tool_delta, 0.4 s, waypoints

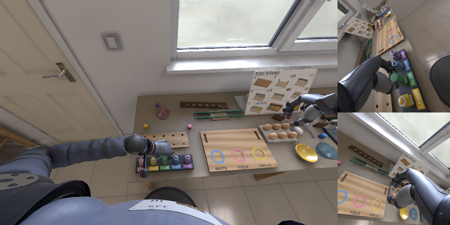R 436 363 251, 0 100 0, 16 0 99, 29, tips 15 25 124, 23 69 125, 6 69 125, -10 40 66, -22 39 59. L -22 631 196, -1 100 0, -97 -1 -25, 19, tips 15 -30 124, 24 -65 126, 6 -64 125, -10 -40 58, -21 -40 53. Base. Head 9 53. Camera 1505, 0 79 61, 100 0 0

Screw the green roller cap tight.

R500500500500500500499t500500500i500500500m500500500r500500500l500500500 L500500500501501593485t502479493i498511497m500509496r499499498l500499499 B500500500
